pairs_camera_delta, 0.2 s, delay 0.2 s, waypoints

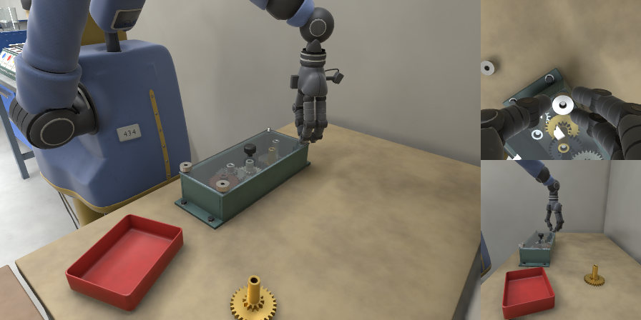R 171 -73 875, -1 88 48, 20 47 -86, 24, tips 0 -24 176, 15 22 178, -15 23 178. Base. Camera 1283, 0 -88 -48

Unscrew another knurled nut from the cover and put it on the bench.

position x=+2 y=+1 z=+0 rotation rx=-0.5 ry=+46.1 rz=+24.9 grip=+5 thumb thumb_x=+0 thumb_y=-3 thumb_z=-1 index index_x=+0 index_y=+2 index_z=+0 middle middle_x=+0 middle_y=+3 middle_z=-1 | base forward=-1 left=+0 turn_left=+0.0
